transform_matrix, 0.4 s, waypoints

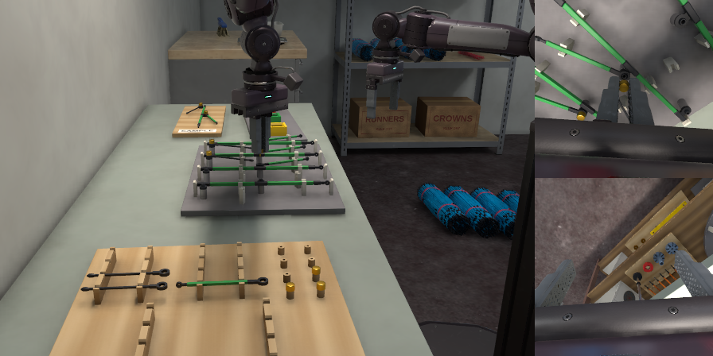R 352 -148 81, 0 0 -100, 0 100 0, 110. L 392 297 80, 0 0 -100, 16 99 0, 10. Base. Camera -298 1130 412, 59 -73 -35, -78 -63 0
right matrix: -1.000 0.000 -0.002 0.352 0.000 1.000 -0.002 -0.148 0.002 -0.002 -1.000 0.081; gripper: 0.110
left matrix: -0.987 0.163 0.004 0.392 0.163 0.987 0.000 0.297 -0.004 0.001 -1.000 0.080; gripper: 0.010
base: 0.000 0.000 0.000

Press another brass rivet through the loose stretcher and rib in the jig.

right matrix: -1.000 0.000 -0.003 0.352 0.000 1.000 -0.002 -0.148 0.003 -0.002 -1.000 0.081
left matrix: -0.986 0.165 0.006 0.393 0.165 0.986 0.001 0.296 -0.006 0.002 -1.000 0.074; gripper: 0.000
